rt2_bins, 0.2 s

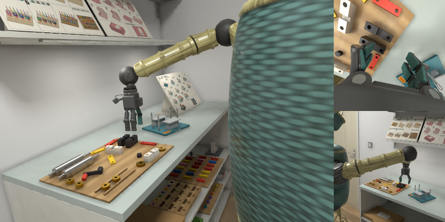R 787 -23 88, 0 0 -100, 64 -77 0, 82. Base. Camera -102 480 395, 76 -60 -24, -63 -77 -7

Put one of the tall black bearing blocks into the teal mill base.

0 115 147 127 128 128 105 49 128 128 128
